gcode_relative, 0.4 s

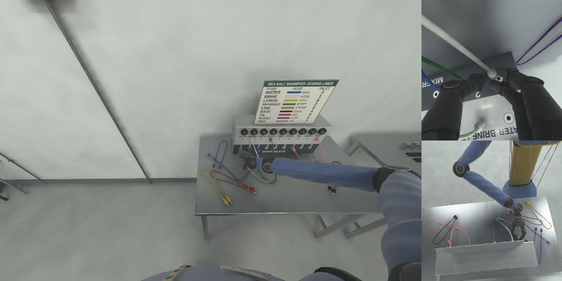R 859 -268 934, 80 -4 -59, 24 94 26, 4, tips 0 -15 176, 15 17 178, -15 6 177. Base. Camera 140 -9 1748, 73 -1 -68, -1 -100 0

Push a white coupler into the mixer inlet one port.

G91 G1 X-5.4 Y5.5 Z10.5 A0.1 B0.1 C1.8 S0.0
M100 (thumb) 0.0 0.9 -0.2
M100 (middle) 0.0 1.0 1.0
